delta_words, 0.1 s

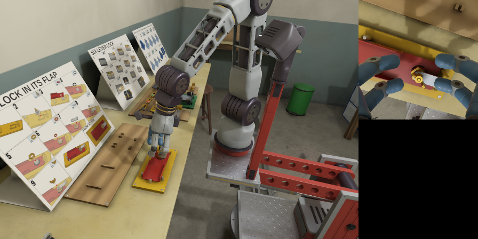R -42 492 649, -16 99 -3, -15 0 99, 43, tips 18 -30 132, 18 29 131, -18 30 130, -18 -29 130. Base. Camera 539, 4 49 87, 100 -8 0

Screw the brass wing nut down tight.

R right 5 up 34 away 4 ccw 2 open 2t500499500i500501500m500500501r500498500 B500500500
